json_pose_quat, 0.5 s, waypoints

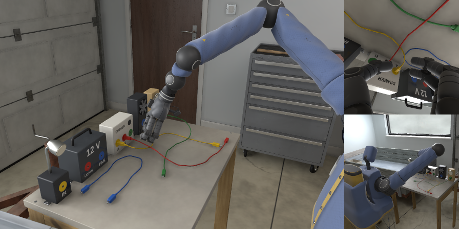R 822 -102 98, 41 18 -89, -55 83 -8, 39, tips 0 -31 159, 15 30 160, -15 30 160. Base. Camera 254 779 667, 41 -81 -42, -89 -46 2
{"arm": {"position": [0.822, -0.102, 0.098], "rotation": [0.228, -0.286, 0.930, 0.029], "gripper": 0.039, "thumb": [0.000, -0.031, 0.159], "index": [0.015, 0.030, 0.160], "middle": [-0.015, 0.030, 0.160]}, "base": [0.000, 0.000, 0.000]}

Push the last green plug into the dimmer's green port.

{"arm": {"position": [0.753, -0.064, 0.099], "rotation": [0.243, -0.626, 0.735, -0.094], "gripper": 0.038}}
